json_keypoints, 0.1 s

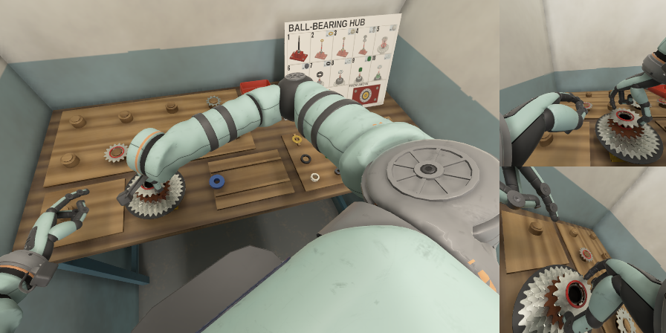R 429 -9 100, -4 7 -100, 98 17 -3, 42, tips 13 3 99, 13 77 99, 5 37 53. L 388 110 137, 17 -68 -71, -98 -5 -19, 0, tips 28 -65 80, 24 -92 101, 4 -34 54. Base. Camera 94 -42 577, 41 -34 -84, -58 -81 5
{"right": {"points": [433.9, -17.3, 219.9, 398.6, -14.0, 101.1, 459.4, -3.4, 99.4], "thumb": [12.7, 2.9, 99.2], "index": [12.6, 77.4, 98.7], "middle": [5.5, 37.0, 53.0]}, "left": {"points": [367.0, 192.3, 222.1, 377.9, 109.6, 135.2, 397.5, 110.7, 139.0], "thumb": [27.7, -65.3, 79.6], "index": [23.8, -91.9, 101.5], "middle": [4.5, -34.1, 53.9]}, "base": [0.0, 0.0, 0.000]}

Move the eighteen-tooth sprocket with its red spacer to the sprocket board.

{"right": {"points": [433.4, -17.3, 226.9, 405.5, -12.7, 107.9, 451.6, -4.7, 106.6], "thumb": [12.6, 13.1, 97.9], "index": [13.3, 64.8, 98.4], "middle": [5.5, 37.1, 52.9]}, "left": {"points": [366.8, 192.1, 222.2, 377.7, 109.5, 135.3, 397.3, 110.6, 139.1], "thumb": [27.5, -65.6, 79.8], "middle": [4.4, -34.1, 53.8]}, "base": [-0.1, 0.1, 0.000]}
